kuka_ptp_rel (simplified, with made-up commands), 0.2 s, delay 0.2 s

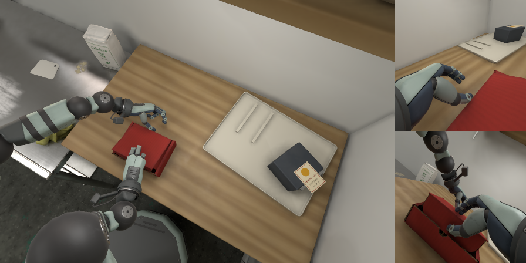R joints 140 -15 44 138 64 52 69, 457 -19 864, 46 29 -84, 88 -4 47, 35, tips 13 15 105, 20 61 106, 5 64 106, -8 34 56. L joints 98 16 62 63 12 -32 -35, 599 -46 826, -37 -55 -75, -83 56 -1, 35, tips 12 -16 105, 20 -64 105, 6 -64 105, -8 -34 55. Torso joints 589. Base. Camera 362 -272 1522, 33 11 -94, 25 -97 -2

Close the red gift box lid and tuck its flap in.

R: GRIP(19.9)
R: SET_middle({middle_x 0.0, middle_y -1.2, middle_z 0.0})
L: GRIP(40.9)
